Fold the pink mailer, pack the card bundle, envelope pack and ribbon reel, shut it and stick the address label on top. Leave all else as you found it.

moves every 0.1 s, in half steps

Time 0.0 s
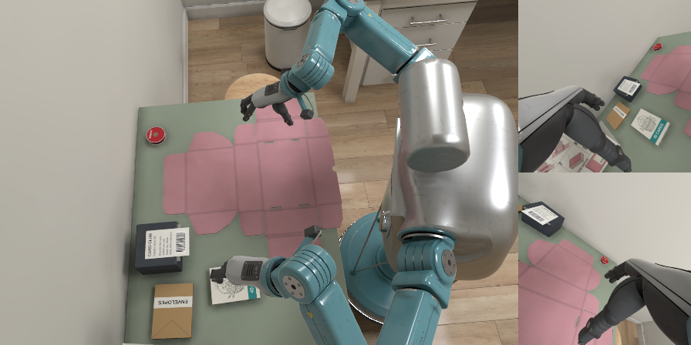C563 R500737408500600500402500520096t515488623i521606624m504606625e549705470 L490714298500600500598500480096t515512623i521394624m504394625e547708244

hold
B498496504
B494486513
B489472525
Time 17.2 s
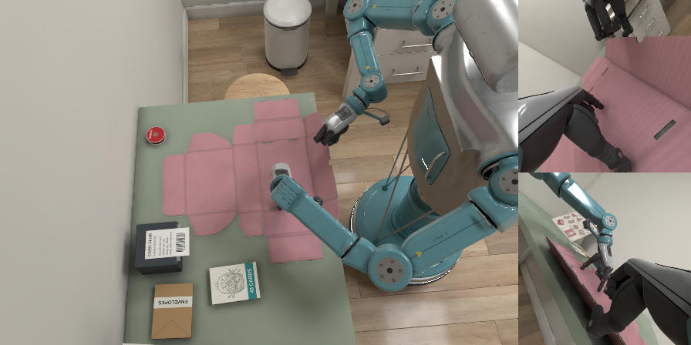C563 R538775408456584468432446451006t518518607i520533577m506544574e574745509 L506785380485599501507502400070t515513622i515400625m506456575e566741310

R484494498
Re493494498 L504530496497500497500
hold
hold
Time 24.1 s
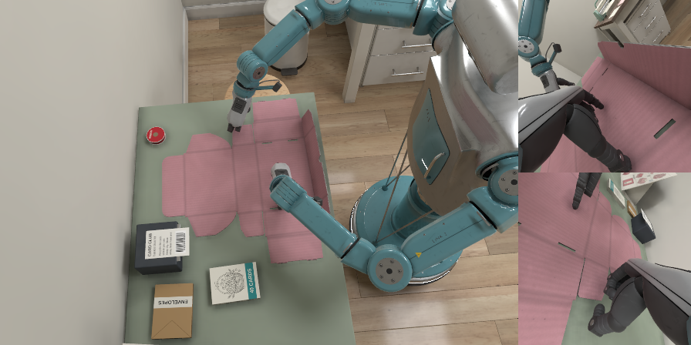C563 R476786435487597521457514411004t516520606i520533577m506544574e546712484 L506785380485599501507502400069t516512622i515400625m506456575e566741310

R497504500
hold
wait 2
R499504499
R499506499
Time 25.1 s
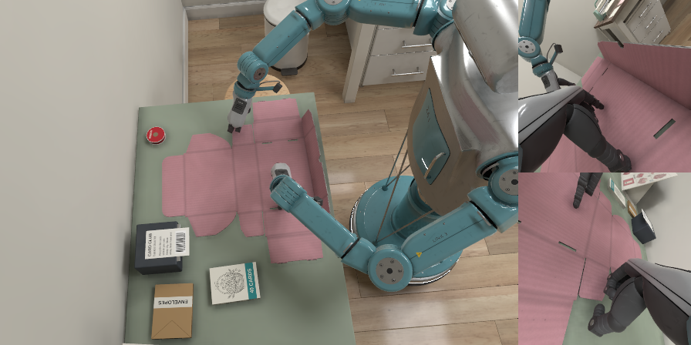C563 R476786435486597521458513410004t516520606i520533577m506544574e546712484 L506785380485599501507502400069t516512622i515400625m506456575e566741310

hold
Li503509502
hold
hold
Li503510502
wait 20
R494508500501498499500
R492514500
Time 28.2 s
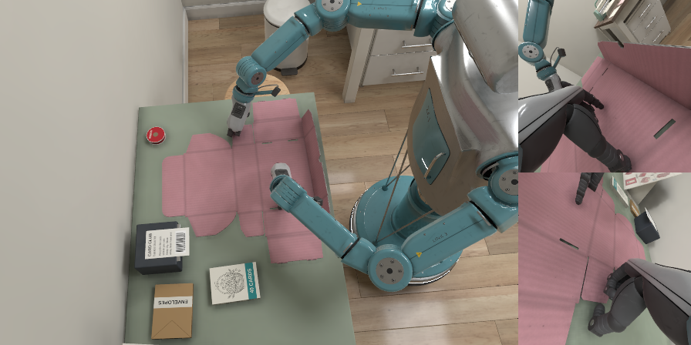C563 R475790433487597520459513410004t516520606i520533577m506544574e546716481 L506785380485599501507502400069t516512622i515400625m506456575e566741310

R499506484
R500504489
hold
R499504493500500500500
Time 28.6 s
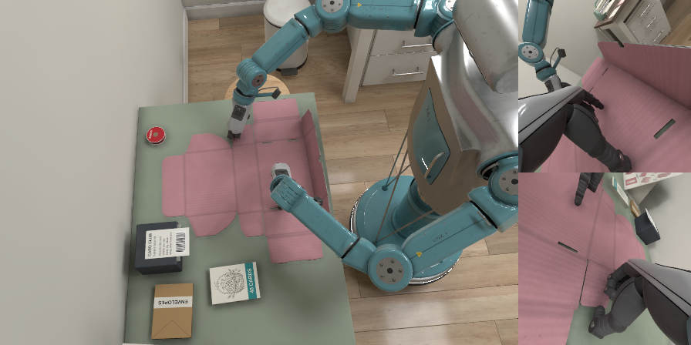C563 R475790432487597521459514410005t515518607i520533577m506544574e546716480 L506785380485599501507502400069t516512622i515400625m506456575e566741310

hold
hold
R499502493486500505500
R500498492471500513500 L504528496
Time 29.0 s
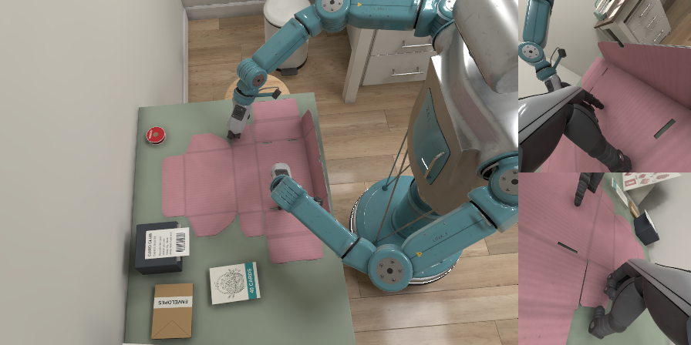C563 R475790432485597517459510409006t515518607i520533577m506544574e546716482 L506785380485599501507502400069t516512622i515400625m506456575e566741310

R502494493466500516500e519520553
R499492493466500516500
R499490493464500517500
R500486494463500516500
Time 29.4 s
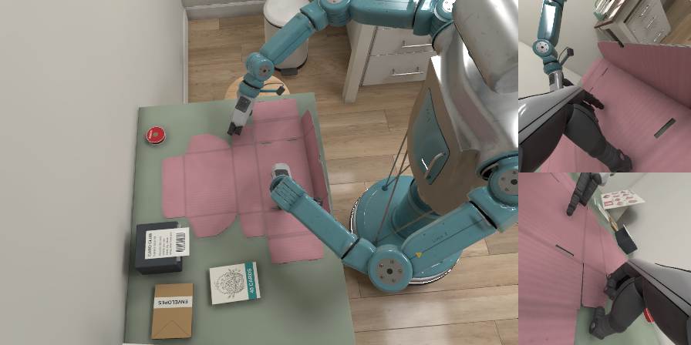C563 R475788431474596493459482410006t514518608i520533577m506544574e552722493 L506785380485599501507502400069t517512622i516400625m506456575e566741310

R502484496464500514500
R502484496466500516500 Lt502495501
R502484496467500517500
R500482497470500515500
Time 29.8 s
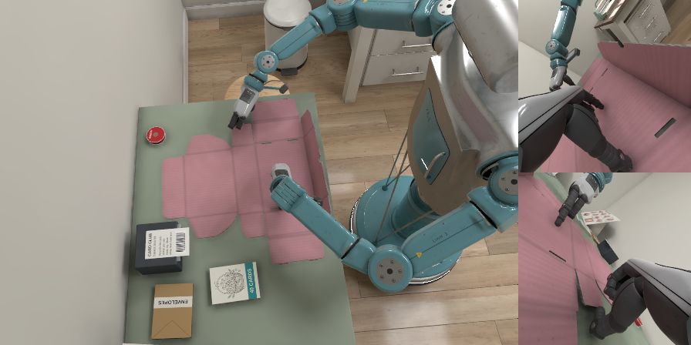C563 R475784431463588470463456418006t514518607i520533577m506544574e559734500 L506785380485599501507502400069t517512622i516400625m506456575e566741310

R500480494477500511500
R499480490486500505500
R499478487
R499476482
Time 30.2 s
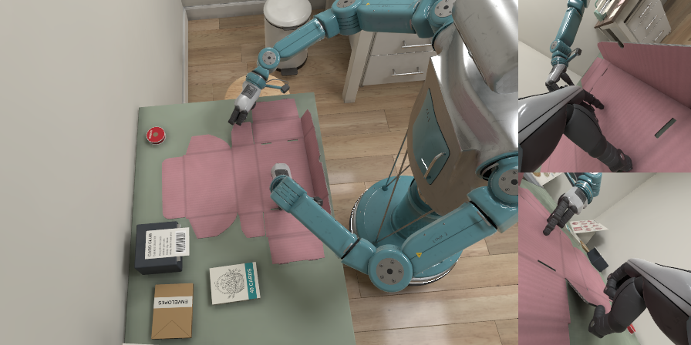C563 R475779429459582460465446424004t515519607i520533577m506544574e562739501 L506785380485599501508502400069t517512622i516400625m506456575e566741310

R501476477499500501500
R499478473e490478501
R501482469
R501484463 Lt501495501
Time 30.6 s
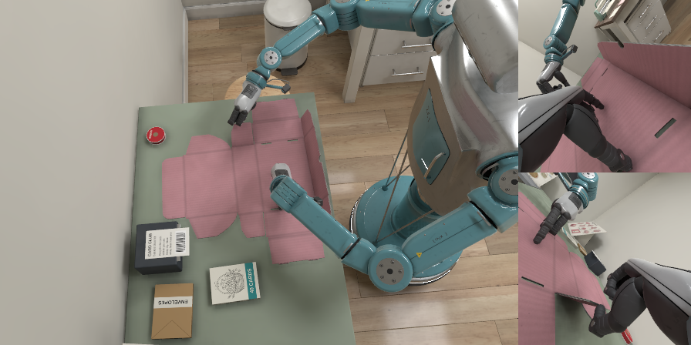C563 R476773425459582460465445424004t515520606i520533577m506544574e560734501 L506785380485599501508502400069t517512622i516400625m506456575e566741310

R501488463501500499500
R500490465503500497500
R500498465503500497500
R501506460506500497500
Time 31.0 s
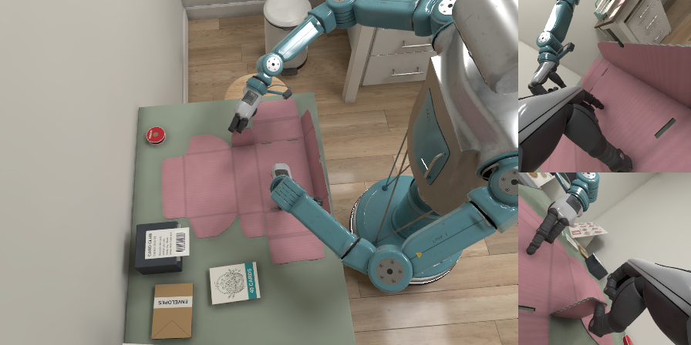C563 R476771418460583461465447423004t516519606i520533577m506544574e557730499 L506785380485599501508502400069t517512622i516400625m506456575e566741310

R502516452513500493500
R500522445520500489500
R500528445524500488500
R499534452527500488500
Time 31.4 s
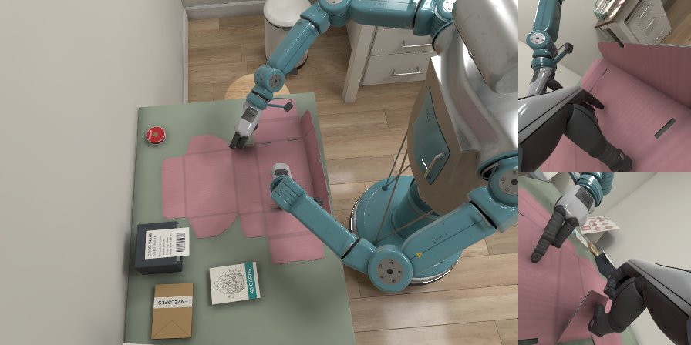C563 R477775407464589470463457418004t516519606i520533577m506544574e548717488 L506785380485599501508502400069t517512622i516400625m506456575e566741310

R498542460524500488500
R498544469522500491500e477472426
R499530482513502493500 Lt501495501
R496508496503502500500
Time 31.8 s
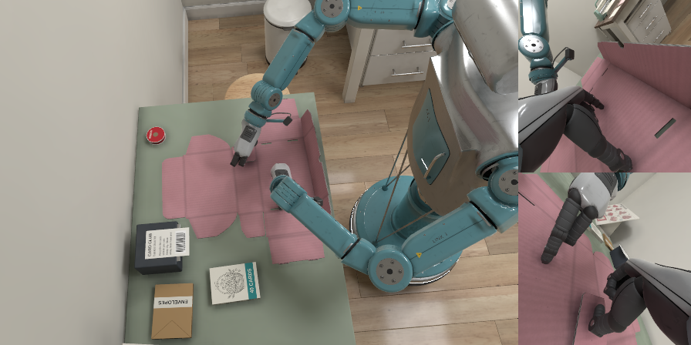C563 R478783400471595486460475412004t516520606i520533577m506544574e544710474 L506785380485599501508502400069t517512622i516400625m506456575e566741310

R498482518490500504500
R497460535478498509500
R496462542477500511500
R494474541478500509500
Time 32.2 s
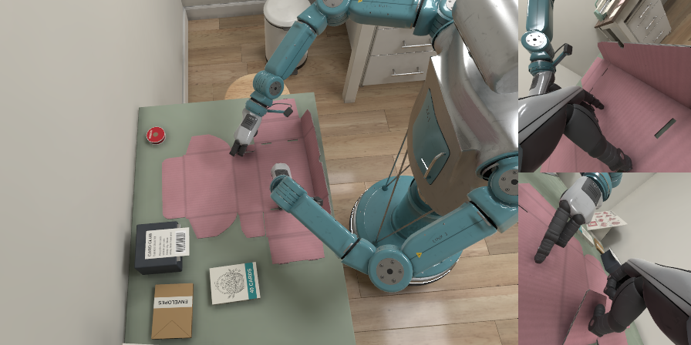C563 R478778404467592477461465415004t516520606i520533577m506544574e547714486 L506785380485599501508502400069t517512622i516400625m506456575e566741310

R496482539480500508500
R494486544483500508500
R494486541
R496484537501500499500
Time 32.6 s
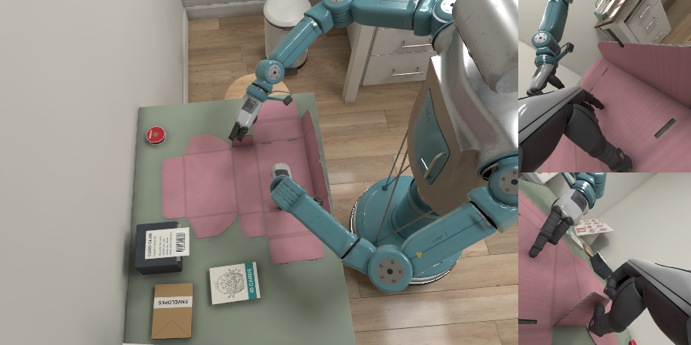C563 R477773413462586466463452420004t516520606i520533577m506544574e554725496 L506785380485599501508502400069t517512622i516400625m506456575e566741310

R504470521513500493500
R508458512519500491500e486402502 Lt500495500
R505470509514500492500
hold
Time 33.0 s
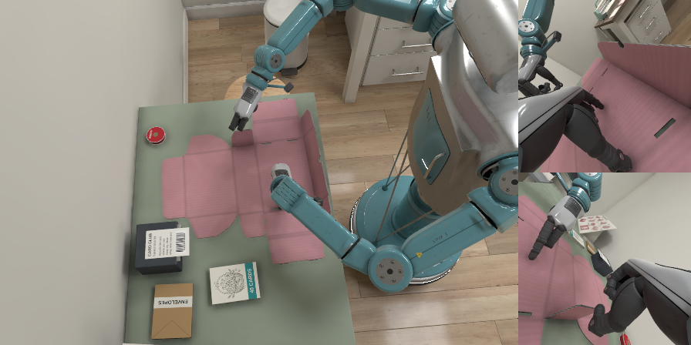C563 R478766418465590474462461416004t516520606i520533577m506544574e552711498 L506785380485599501508502400069t517512622i516400625m506456575e566741310

R497504500501500499500 Lt501495501
hold
hold
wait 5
Li502510502
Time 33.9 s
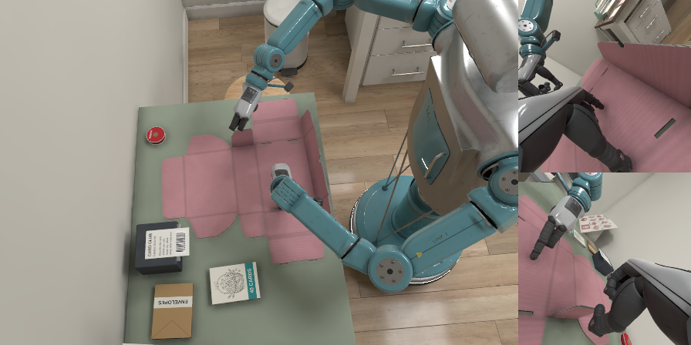C563 R478765418466591475462462416004t516520606i520533577m506544574e552711497 L506785380485599501508502400069t517512622i516400625m506456575e566741310

R501500499501498499500t501509500i501509516 L504520499t499490504i501512503
R511496495510486496500t501505500i498534530 L504496499t499491503i500512500
R521490494517476495500t500498500i498538527 L506466495t499492502i500513495
R527484491519470494500t499488503i497535517 L513434479499498499500t500499500i500508494
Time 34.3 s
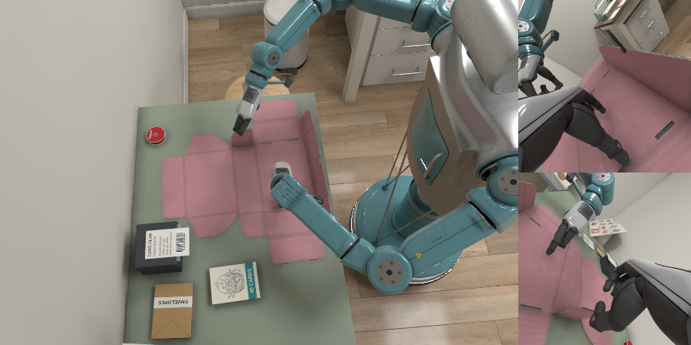C563 R481764417471593479471471409016t517523607i519565606m506544574e552710497 L507780379486599500507501400055t515505625i515414624m506456575e565739309

R529482490520470492500t497484510i495527515 L524418467500496500500i500506487
R530486488520470492500t498485515i496522518 L531418460500494500500t500503500i501509486e514462448
R529486490520470492500t501488514i498515514 L534426460503488500500i501510488
R530488488522470491500t503493508 L538446464507478502500t500495501i500501502m500500499
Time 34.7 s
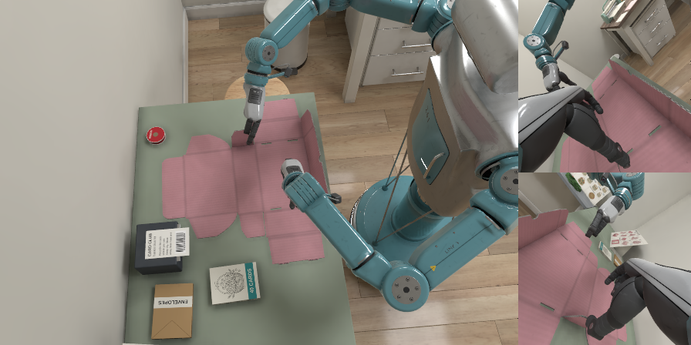C563 R488761415480597488492486401048t515504622i515591624m506544574e550707493 L514763371485599500515502401052t516508624i516424609m506456575e569732298

R532490484520472492500t502497503i500502502 L538466467511470503500t500483502i500504503m500500497
R539496474519472494500t501499501e487478468 L535482473513466505500t499496500i500501498m500501500
R544504467517476495500t500498500e488480470 L533494480513466505500t499495499i500500494m500500501
R544516462510486496500t499498500e492490477 L530500483515466505500t500498496i500498495
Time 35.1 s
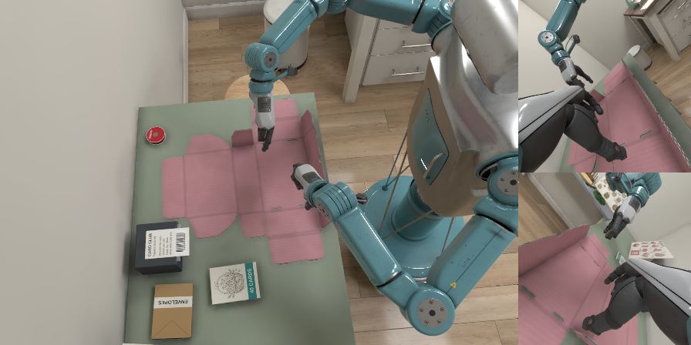C563 R497761410485599498510499401051t517502624i515593625m506544574e547703486 L522759366481598505539512409043t515498625i516424608m506457574e579733287

R538528459t498499500 L530502483515466505500t500494494i500501499
R522542465 L530502483514466506500t500492489
R508552473 L530504483513466505500t500489484
R501558483 L529504484513466505500t501489487i500501500
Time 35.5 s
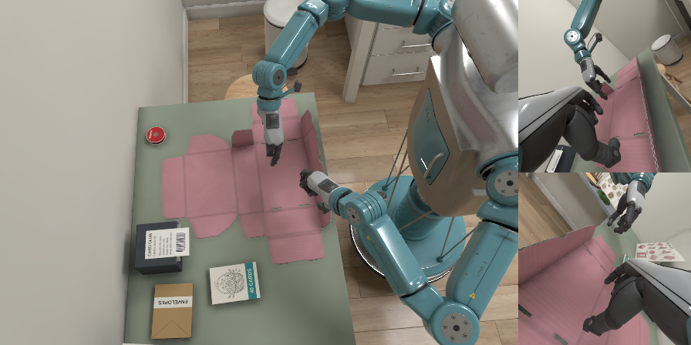C563 R501768403486599498511500401051t515502624i515592625m506544574e546706482 L527760363475596509558522421032t515488615i516426608m506456574e590734280

R500558492 L530506485514464506500t500493497i500503499
R500558497e496528487 L532508484514464506500t500496504i501508498m500500497
R500556500 L530514483514466506500t500500498i500499500m500500499
R499546501 L529530484513466505500i500497501m500500501
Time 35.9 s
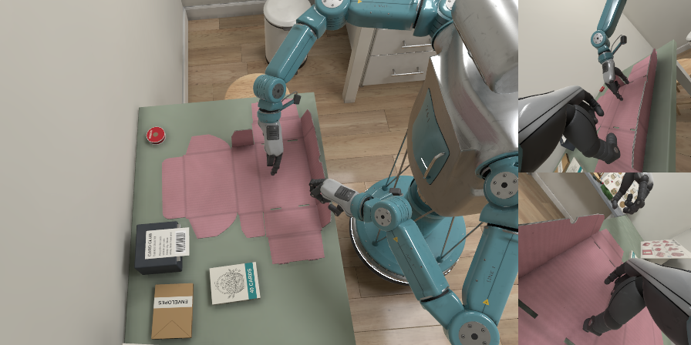C563 R502782402486599498511499401051t515502624i515592625m506544574e545712480 L534762359467594512576534444024t516481610i517429607m506456573e601737276

R501532501 L519532491510476502500m500500502
R500516500 L506516495504488502500t500499498m500500501
L500504497
L499502501500500500500
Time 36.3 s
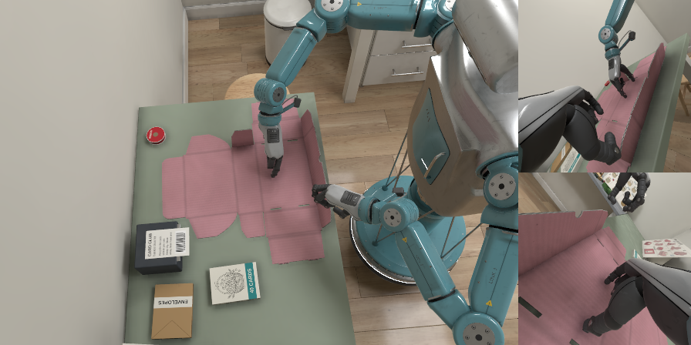C563 R502784402486599498511500401052t515501624i515592625m506544574e545714479 L536765358465593512580536452024t516481606i517426608m506456574e605741276

L499502501
Ri500499500
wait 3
Rt500502501
Ri501499500
hold
hold
R500508503 L499524499501498501500
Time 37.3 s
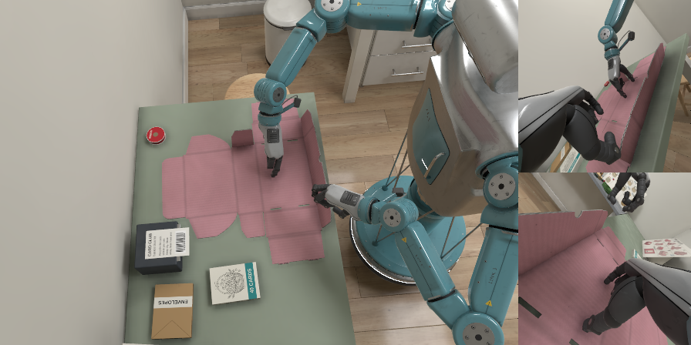C563 R502784402486599498511500401051t515501625i516592625m506544574e545714479 L536766358465593512580536452024t516480606i517426608m506456574e605741276

R500512506501500499500 L500546497501496501500
R500522506i499500500 L503556497501496501500
R500530506 L504552499501496501500
R500532506t500501499 L501536499
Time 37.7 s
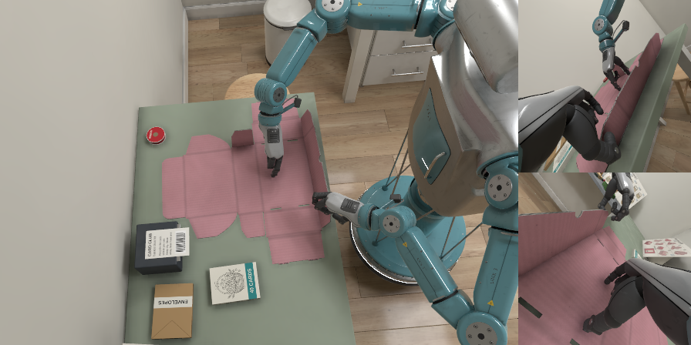C563 R502784402486599499511500401051t515501625i515592625m506544574e545715479 L537777357464592512581538455024t516481606i517426608m506456574e610745277

hold
hold
hold
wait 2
Rt501502501 L494502500
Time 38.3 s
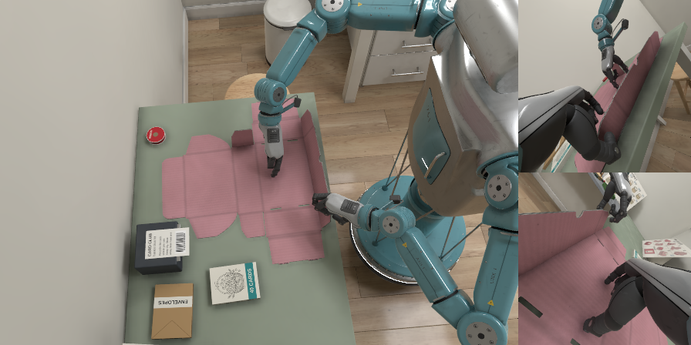C563 R502784402486599498511500401052t515501624i515592625m506544574e545715479 L537777357464592512581538455024t516481606i517426608m506456574e611746277

hold
L494502500
Ri500499501
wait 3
Ri501499500
Rt501503501
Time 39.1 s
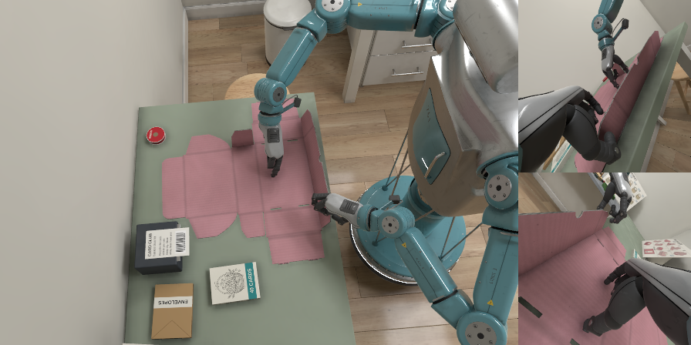C563 R502784402486599498511500401051t515501624i515592626m506544574e545715479 L537777357464592512581538455024t516481606i517426608m506456574e610746277

R500532506501500499500
R500532506
hold
L494502500
Rt501502500i500499500 L480496499
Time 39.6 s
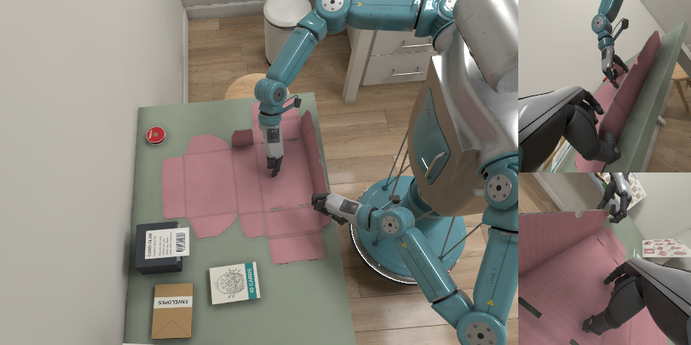C563 R502784402485599498511500401051t515501625i515592626m506544574e545715479 L537777357464592512581538455024t516481606i517426608m506456574e610746277

Rt500505500i500495500m500500499 L462490497500500497500
Rt500509501i500491501m500500497 L444492495496500493500
Rt500509501i500492501 L432496498493500487500
Rt501507501i501494501m500500497 L435502506492500486500t500499500e434496526
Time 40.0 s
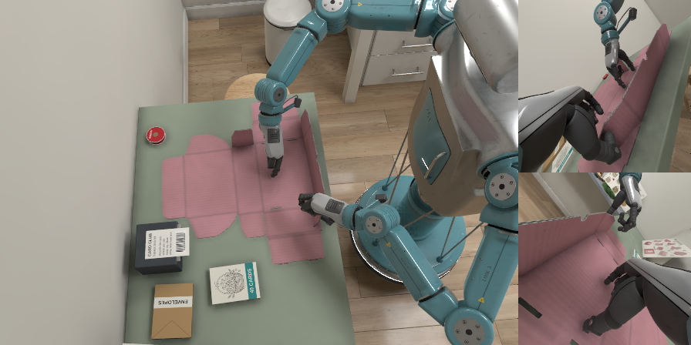C563 R502784402485599498511500401052t515501624i515591625m506544572e545715479 L528776357467594510582534454025t516481606i517426608m506456574e602746280

Rt501506500i501495500m500500497 L443506515491500484500
Rt501508500i501494500m500500497 L451512524491500484500
Rm500500497 L455516531491500484500
R498532507t500506501i500495501m500500497 L463520540491500484500
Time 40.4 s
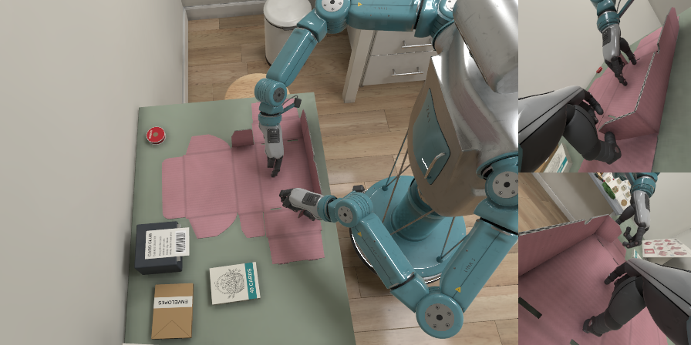C563 R502784402486599498511500401052t515501624i515592625m506544569e545715479 L517778361480598503586519452024t516480606i517426608m506456574e588746288

Rt500505501i500496501 L472522546493500484500
Rt500504501i500497501m501500500 L486522549499510482500
Rt500503500m500500502 L497520549503520480500t501499500
Ri500498500m500500503 L504516543505526485500
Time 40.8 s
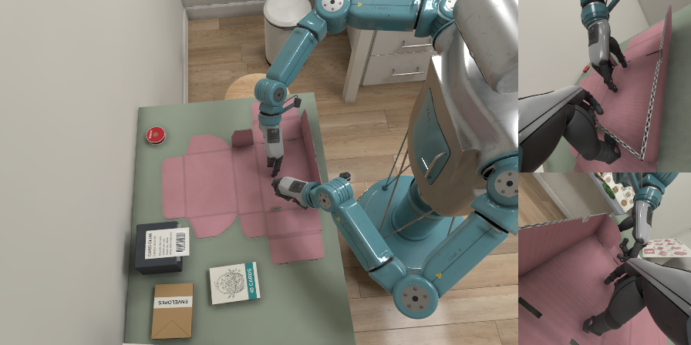C563 R502784402486599498511500401052t515501624i515592625m507544567e545715479 L514782371493600502584507446024t516480606i517426608m506456574e578747298

Rt500502500i500499500m500500503 L507510534506528492500
Rm500500503 L508508529506528495500
L509508527506528495500
Rm500500502 L511508523506528495500
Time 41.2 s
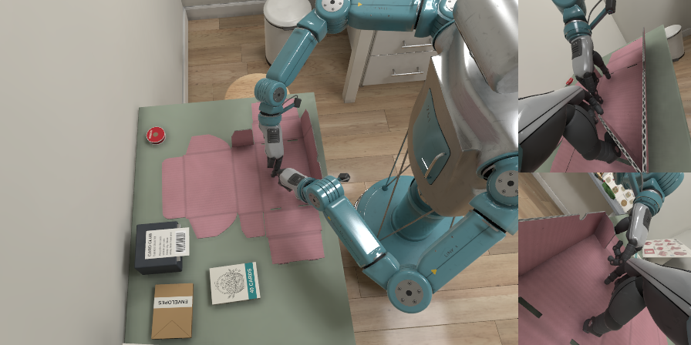C563 R502784402486599498511500401052t515501624i515592625m506544571e545715479 L517783378500600507571505430024t516480606i517426608m506456574e576747300

L511508517504526496500
L511508515504526496500
Rm500500501 L511506515503528494500t501500500
L511506515502528496500
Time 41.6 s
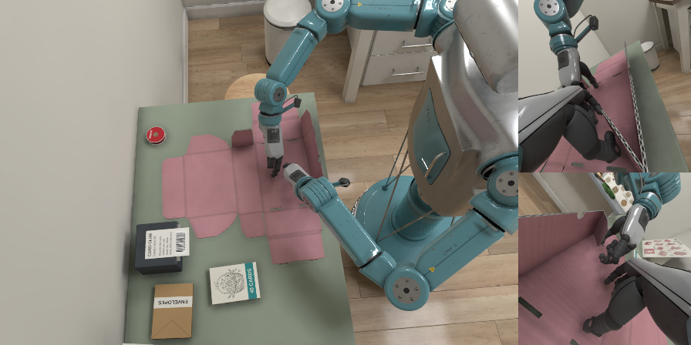C563 R502784402486599498511500401052t515501624i515592625m506544572e545715479 L520784381504599509557506418023t516479606i517426608m506456574e575746301

L511506515502528496500
L512506513500530497500t500501500
L514506512501534499500
L515506513501536499500
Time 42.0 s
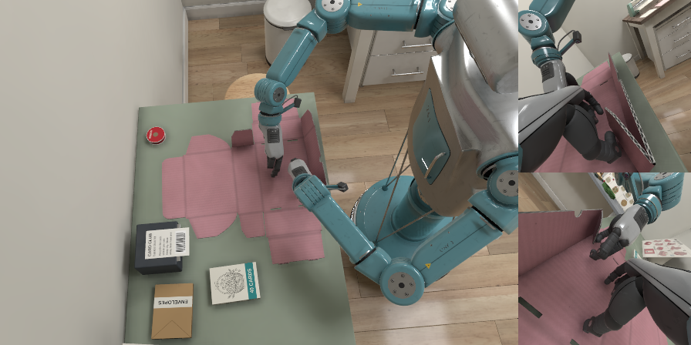C563 R502784402486599498511500401052t515501624i515592625m506544573e545715479 L523785384507599509538505407024t517480606i517426608m506456574e572746304

L514506512500532500500
L508506506500520500500
L500504503500504500500
L489500494499484499500
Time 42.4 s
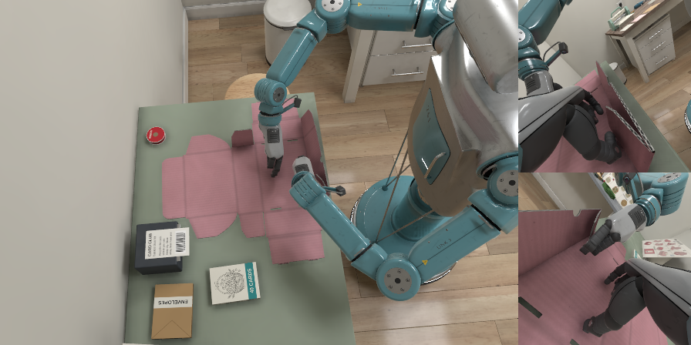C563 R502784402486599498511500401052t515501624i515592625m506544573e545715479 L526785386509599508519506402024t517480606i517426608m506456574e571746306

L481496488499470501500
L475494485497464503500
L474494486499462501500e506494480
L474496486500462503500t500499500e506494483
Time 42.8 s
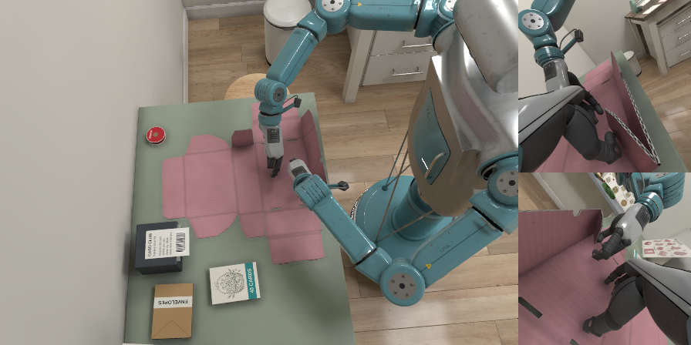C563 R502784402486599498511500401052t515501624i515592625m506544573e545715479 L522784384506600508540505408024t517481606i517426608m506456574e573745303

L475496485500462503500
L476494486499462501500
L476492486497462503500t501500500
L477482478496464504500t501500500
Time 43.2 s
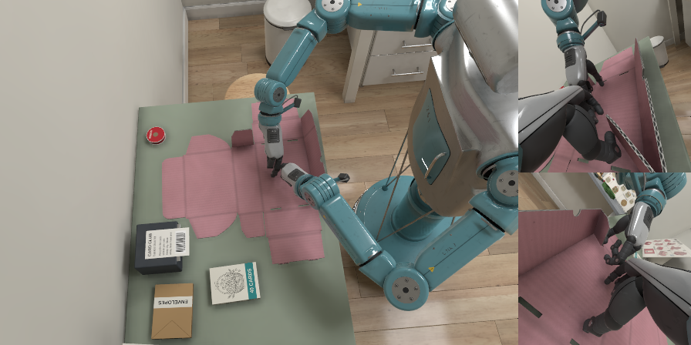C563 R502784402486599498511500401052t515501624i515592625m506544573e545715479 L517782380501600508567505426023t517480606i517427608m506456574e574745301

L477468470496466507500
R500532506 L480462467493468507500t499500500
L480466467491472508500t499500500
L470484468488494508500
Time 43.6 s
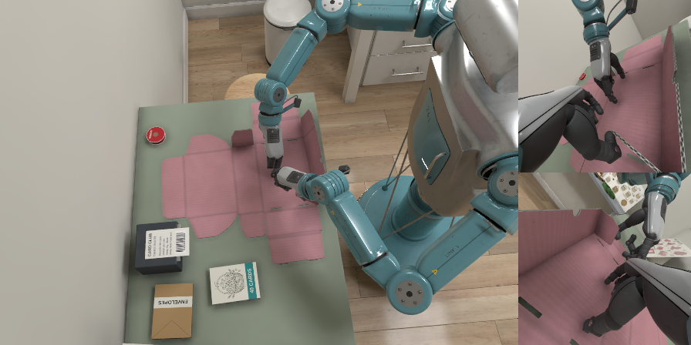C563 R502784402486599498511500401052t515501624i515592625m506544573e545715479 L514775374495600504581506441024t517480606i517426608m506456574e574743298

L460502469486518508500
L453510470484530507500
L452512469484532507500
L449518463483530505500
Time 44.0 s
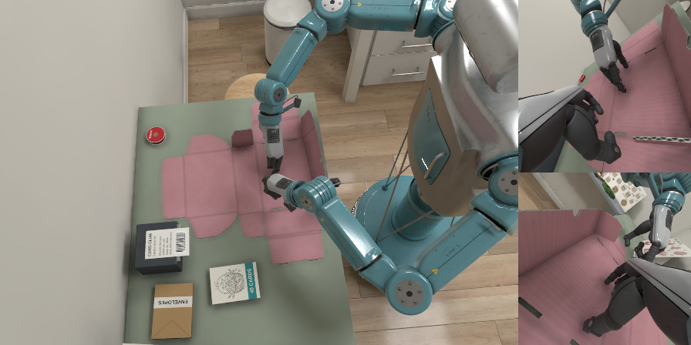C563 R502784402486599498511500401052t515501624i514592625m506544573e545715479 L506775367489599494572504431024t516480606i517426608m506456574e572739298

L442524456483528502500
L437532447483518499500
L434540438485510495500
L433542434486504491500
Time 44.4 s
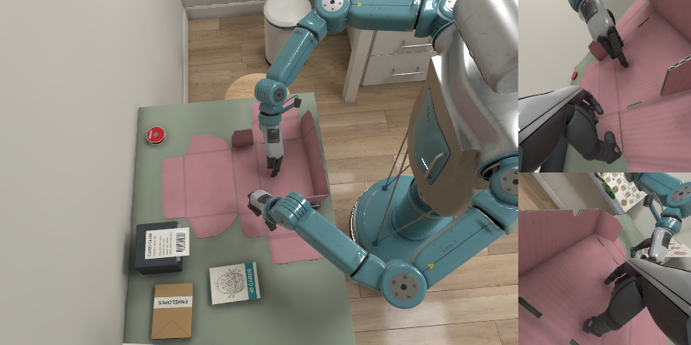C563 R502784402485599498511500401052t515501624i514592625m506544573e545715479 L492781354487598483559494420024t516480606i517426608m506456574e568736301

L438542437486500491500
L460528460
L484512485
hold
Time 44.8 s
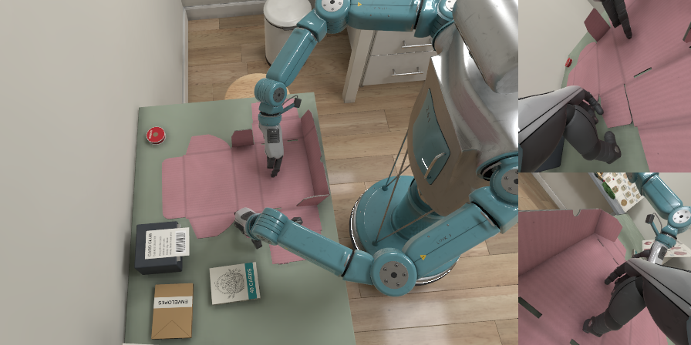C563 R502784402486599498511500401052t515501624i514592625m506544573e545715479 L484786345491597477559487420024t516480606i517426608m506456574e565735306

hold
hold
hold
L497506500
hold
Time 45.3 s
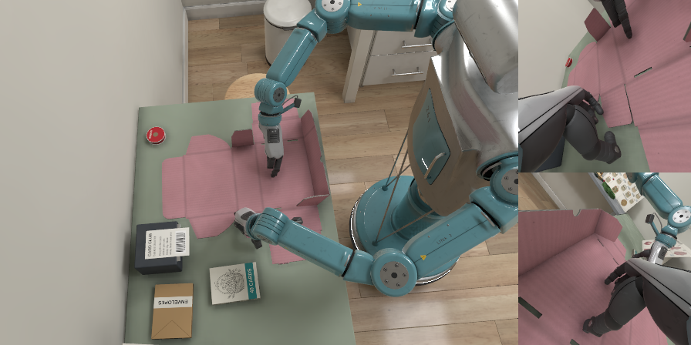C563 R502784402486599498511500401052t515501624i514592625m506544573e545715479 L484786345491597477559487420024t516480606i517426608m506456574e565735306

hold
L496504501
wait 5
Li503505502
Li503508498
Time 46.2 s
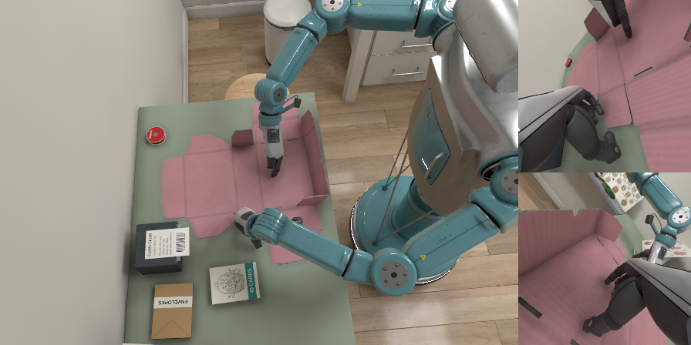C563 R502784402486599498511500401052t515501624i514592625m506544573e545715479 L484787345491597477559487420023t516480606i518428609m506456574e565735306

Li503509497
Li502509496
Li502508496
Li501508495
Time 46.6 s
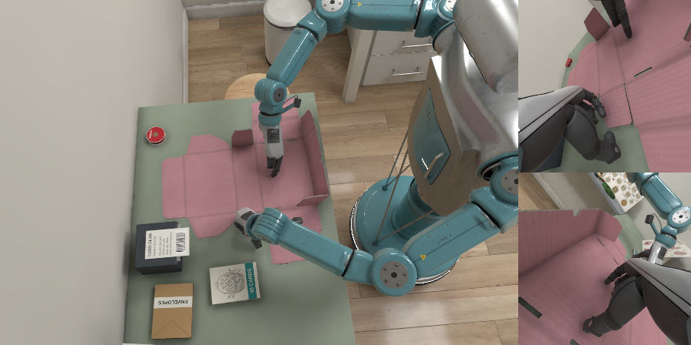C563 R502784402486599498511500401052t515501624i514592625m506544573e545715479 L484787345491597477559487420017t516480606i521439604m506456574e565735306

Li501508495
Li500507495
Li500507494
Li499506494
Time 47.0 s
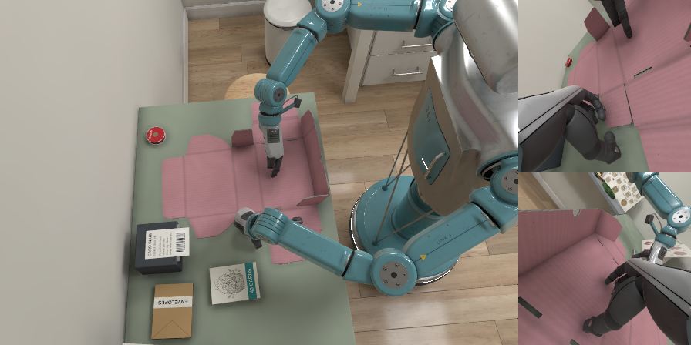C563 R502784402486599498511500401052t515501624i514592625m506544573e545715479 L484787345491597477559487420013t516480606i522448597m506456574e565735306

Li499506494
Li499505494
L496504498i499505493
L496510498i499505493
